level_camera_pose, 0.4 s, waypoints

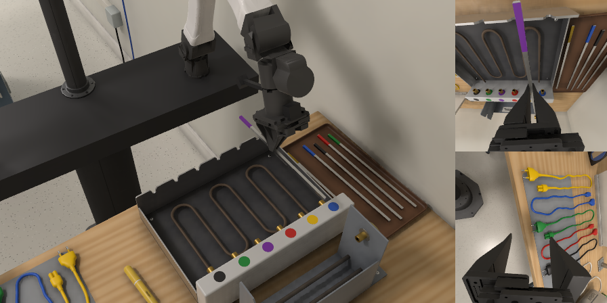R -527 865 515, 49 83 -26, 24 -41 -88, 75. L 79 800 724, 16 91 -38, 82 9 57, 5. Camera 926, -1 75 66, 100 2 0
R368716379549583474524459412075 L520700431516591462582509557005

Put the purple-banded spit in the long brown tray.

L544708433516591462582509557002
